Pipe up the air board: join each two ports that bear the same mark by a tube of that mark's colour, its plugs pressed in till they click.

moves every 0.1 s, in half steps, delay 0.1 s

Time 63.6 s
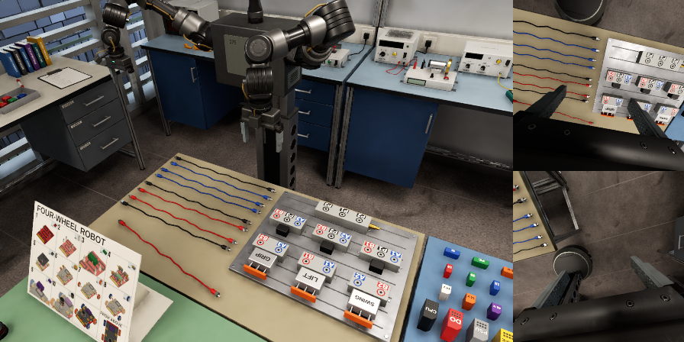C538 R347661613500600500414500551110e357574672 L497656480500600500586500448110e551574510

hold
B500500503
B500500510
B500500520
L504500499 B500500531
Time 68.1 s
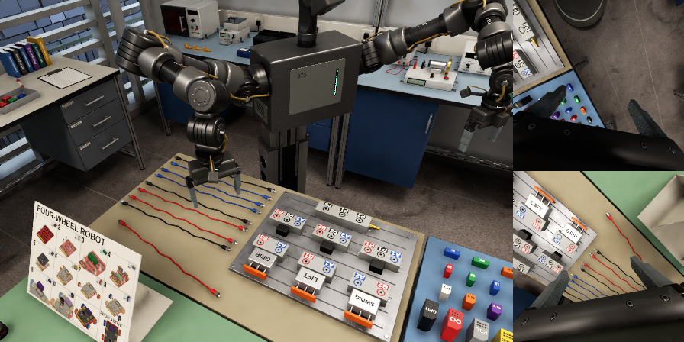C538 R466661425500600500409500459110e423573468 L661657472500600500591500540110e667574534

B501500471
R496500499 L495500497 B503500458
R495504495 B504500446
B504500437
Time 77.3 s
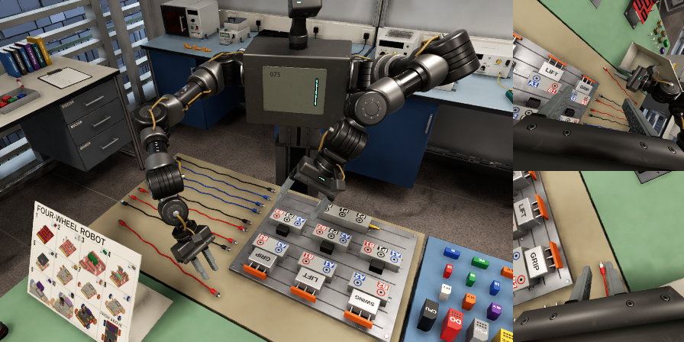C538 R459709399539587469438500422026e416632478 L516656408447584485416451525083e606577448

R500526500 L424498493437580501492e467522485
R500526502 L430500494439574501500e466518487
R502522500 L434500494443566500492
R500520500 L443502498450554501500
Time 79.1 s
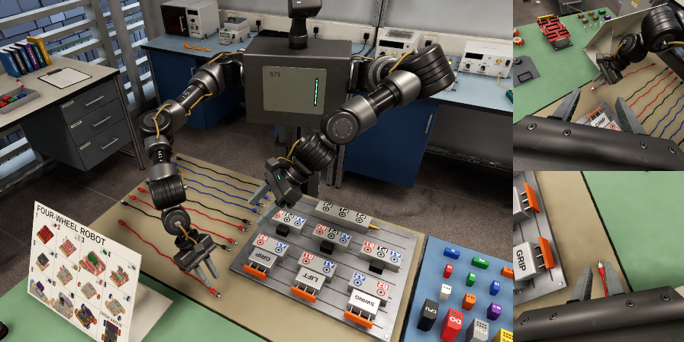C538 R459718398540586468438500422023e417638478 L492658407432571481473500596063e593584443

R500548500485500480500 L498500500
R500552500483500478500
R500546500483500478500
R500536500487502484500
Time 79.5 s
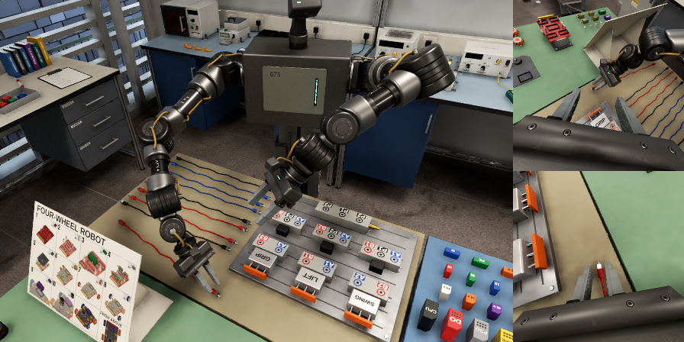C538 R459726398549578461438500422023e414648483 L491658407432571481473500596063e593584443

R498524502492502489500
R500510500
R500506502
hold
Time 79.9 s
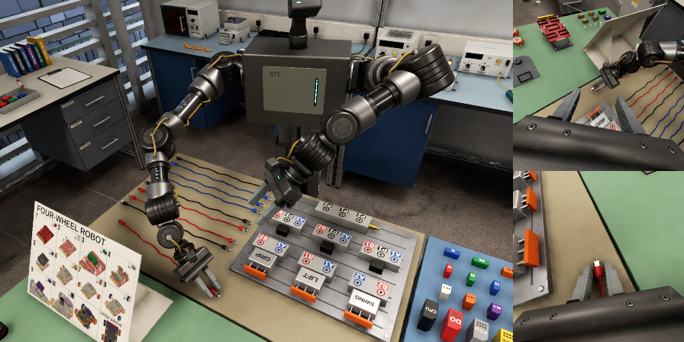C538 R459732399555571456437501422023e412655486 L491658407432571481473500596063e593584443

hold
R502502500500500500477
hold
hold
hold
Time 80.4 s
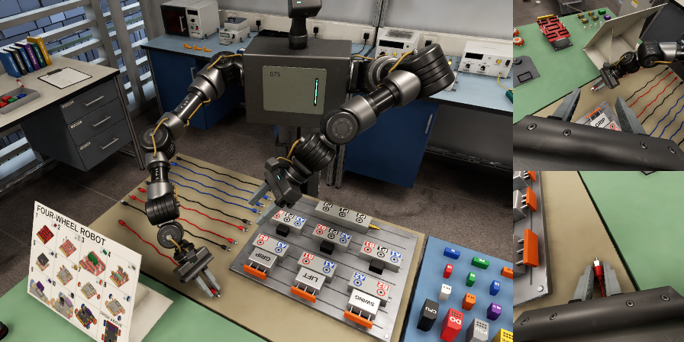C538 R459732398555571456437500422013e412655487 L491658407432571481473500596063e593584443

hold
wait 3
R500474500
R500442502500498500500e474460504
R494400503e459436508
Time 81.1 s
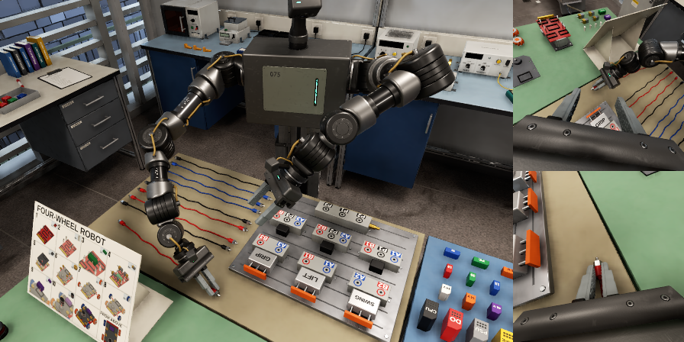C538 R459729398555571456437500422012e412655487 L492658407432571481473500596063e593584443

R490382512500498498500e452430515
R485360518497496494500e444426529
R480356525494492489500e441430539
R474352528492488485500
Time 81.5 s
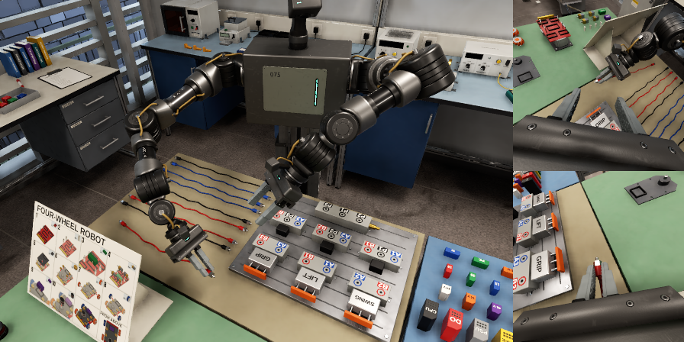C538 R457706401557569455439500421012e403642490 L492658407432571481473500596063e593584443

R471354533489486483500
R469350535489486481500
R469350535489486481500
R471350533489488483500
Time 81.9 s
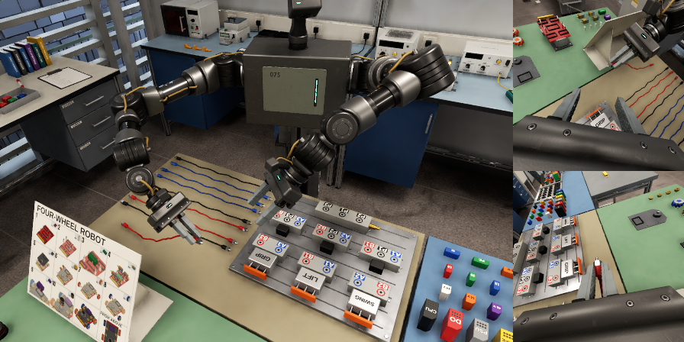C538 R451678407568559456445501416012e392631499 L491658407432571481473500596063e593584443

R472350530490488487500e473440536
R478352526493492491500e484436529
R483352521e493428519
R492368511499498496500e501436508
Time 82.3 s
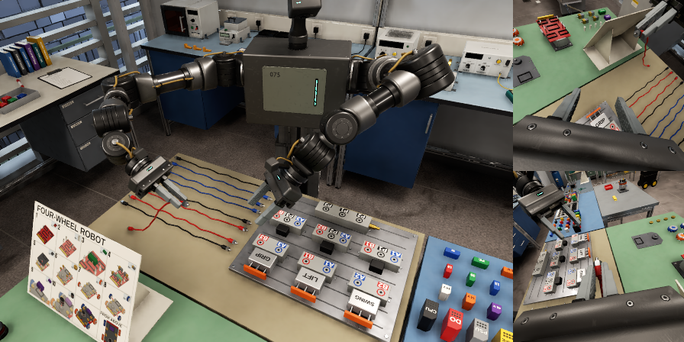C538 R446649413575551457451500413012e386620507 L491658407432571481473500596063e593584443

R497382505e508438501
R500408502
R502424500
R504440497
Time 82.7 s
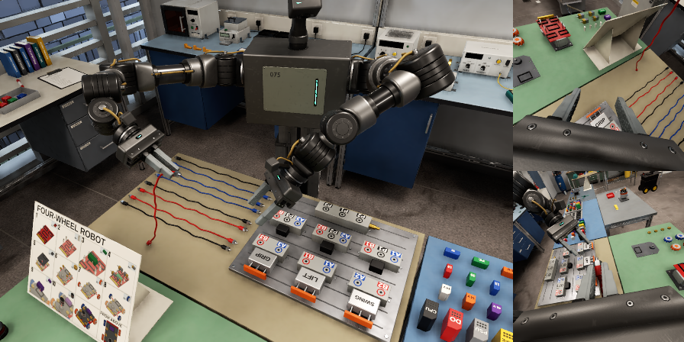C538 R445627414576550458451500413012e387608508 L492658407432571481473500596063e593584443

R507450493
R516460487
R524468482
R535470477 L498504500
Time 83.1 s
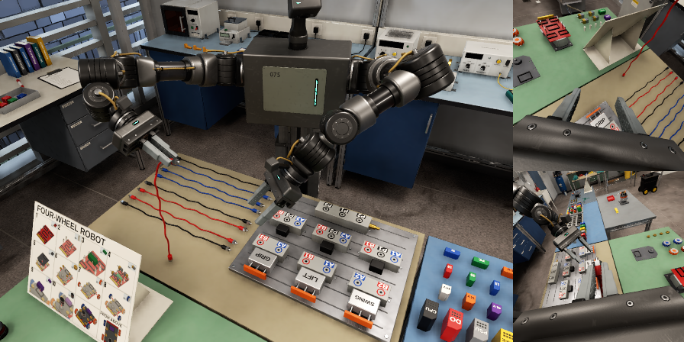C538 R447618412576550458451500413012e390602505 L491658407432571481473500596063e593584443

R541472474 L492512503
R550470472 L479526507
R554468472 L467542511
R562462468 L456556515
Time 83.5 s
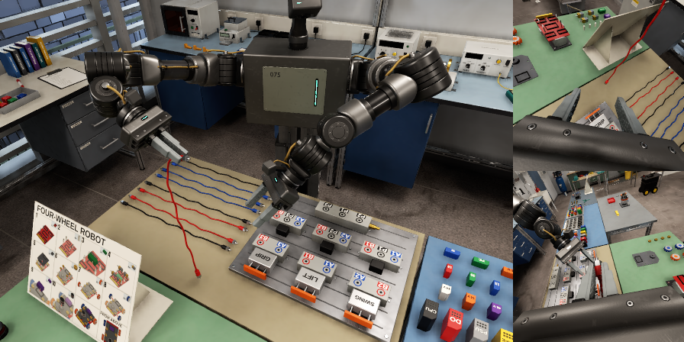C538 R455612407576550458451500413012e396598500 L489661408432571481473500596063e591585443

R564458466 L450566518
R556446471 L446568518
R544436481 L446568518
R528436496 L446566518e452566487
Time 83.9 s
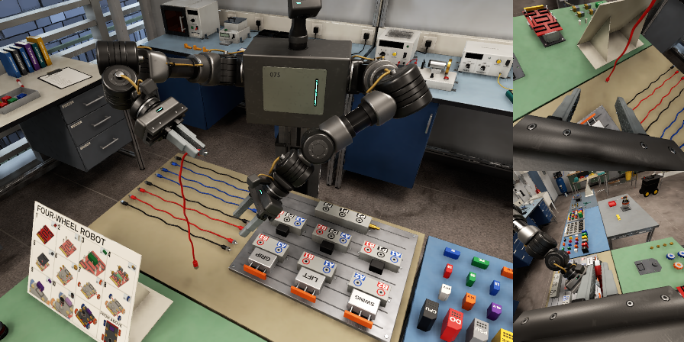C538 R467604401576550458451500413012e406592492 L479674411432571481473500596063e582593440

R515444508 L446566518e452564491
R506466511 L446568518
R504486512 L446566518
R503498510 L450564516
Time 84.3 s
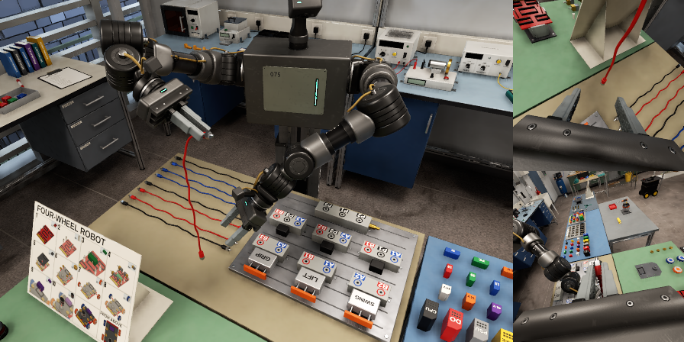C538 R470594402576550458451500413012e411585492 L469687415432571481473500596063e571605439

R503500510 L459552512
R505500507 L473534510
L487518506
R505500503 L496506503
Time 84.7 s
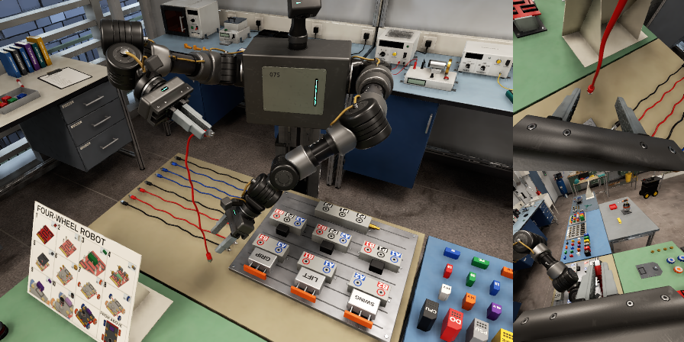C538 R470594403576550458451500413012e410586492 L461696417432571481473500596063e563614439

hold
R500500502
hold
hold
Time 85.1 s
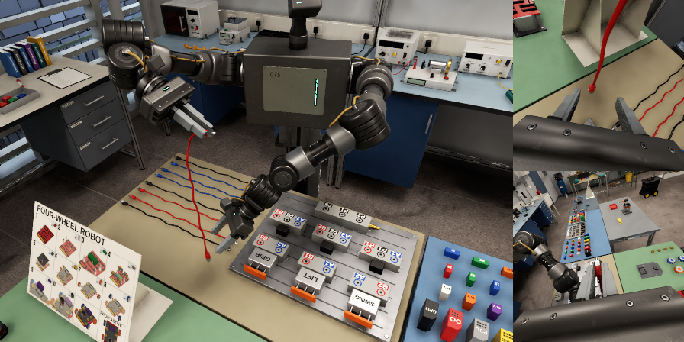C538 R471594404576550458451500413012e410586492 L461697417432571481473500596063e562615440

hold
hold
hold
hold
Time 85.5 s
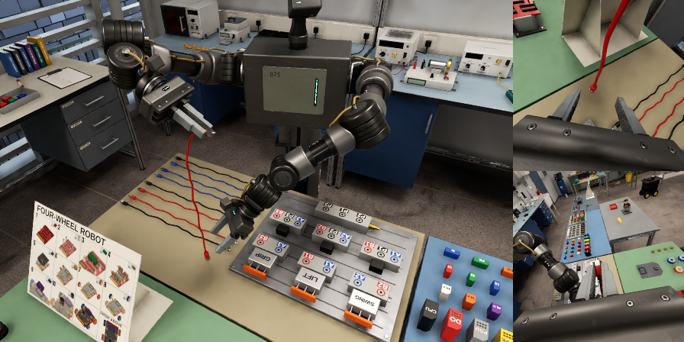C538 R471594404576550458451500413012e410586493 L461696417432571481473500596063e562615440

hold
hold
hold
hold
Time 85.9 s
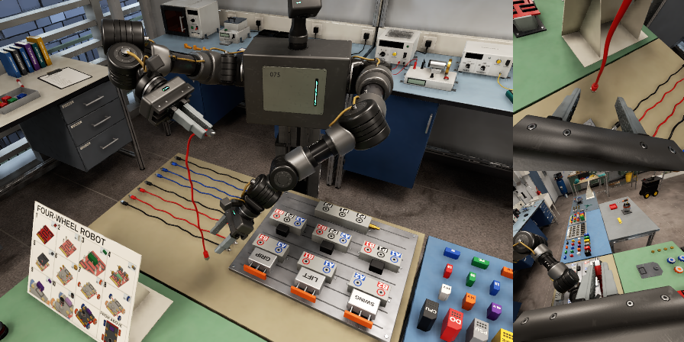C538 R470594404576550458451500413012e410586493 L461696417432571481473500596063e562615440

hold
hold
hold
hold
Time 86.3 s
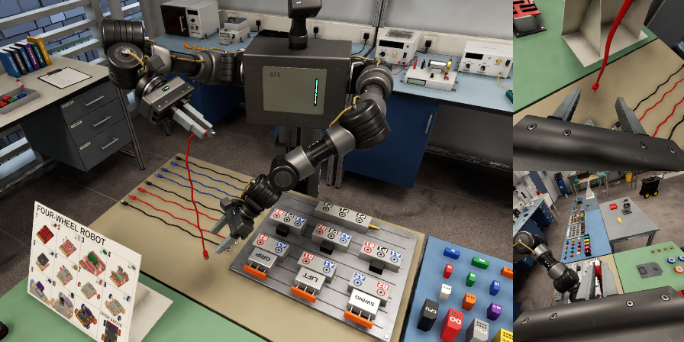C538 R471594404576550458451500413012e410586493 L461696417432571481473500596063e562615440

hold
L498502498500500500494
L495506495500500500487
L489514492
L484520486500500500480
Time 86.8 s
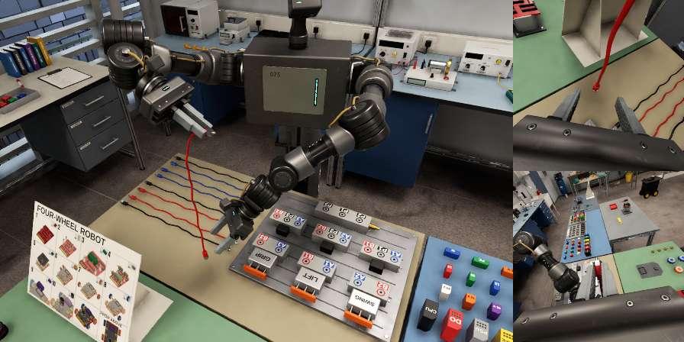C538 R471594404576550458451500413012e410586493 L461697417432571481473500596062e561616440

L480524487
L478524487500500500493
L476526491
L479526493498500500493e481540505
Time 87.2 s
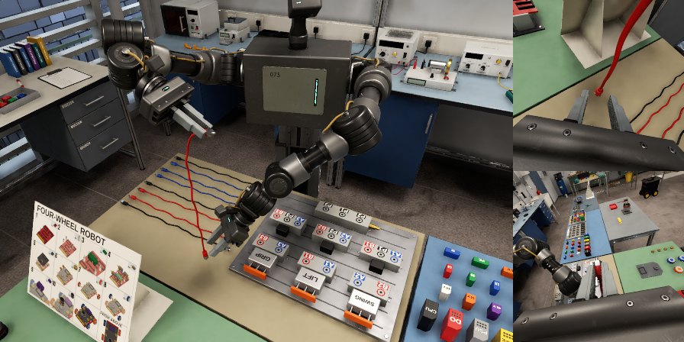C538 R471594404576550458451500413012e410586493 L457701414432571481473500596035e557620441

L481520497e484536504
L487514496
L493506497
hold
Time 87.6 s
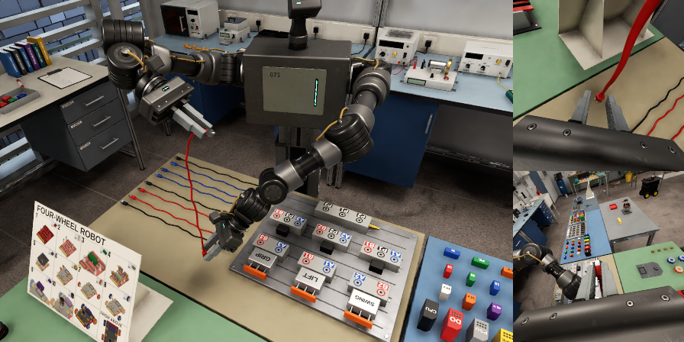C538 R470594404576550458451500413012e410586493 L453705413432571481473500596028e554626442

hold
L500500500500500500496
L500500500
L500500500500500500473
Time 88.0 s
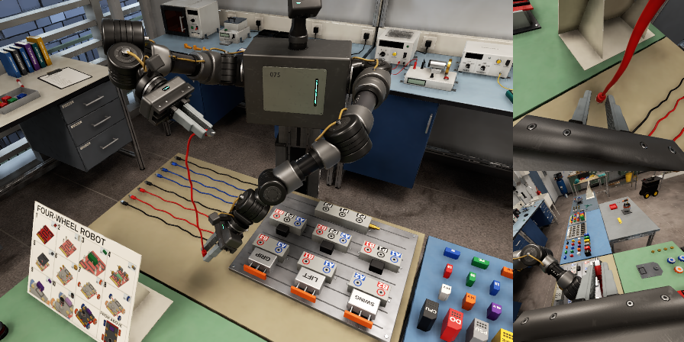C538 R471594404576550458451500413012e410586493 L453706413432571481473500596024e554627442

hold
hold
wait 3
R500502500498500502500 L500498500
R500506500496498503500 L502496502
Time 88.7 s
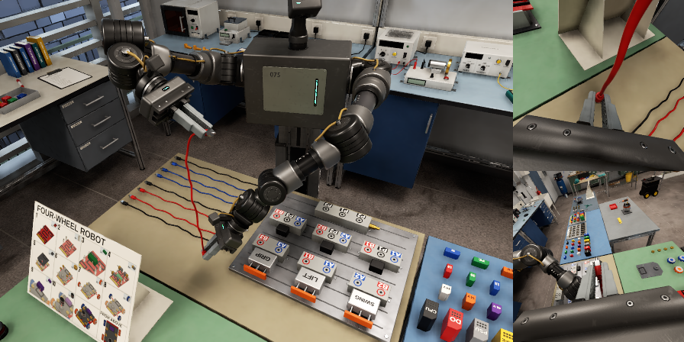C538 R471594404576550458451500413012e410586493 L453706413432571481473500596013e554627442

R502516502493494505500 L513492504
R505528505487488508500 L525492504
R511546508478482515500e479518507 L543494506
R518562513469474521500e473524510 L560498509
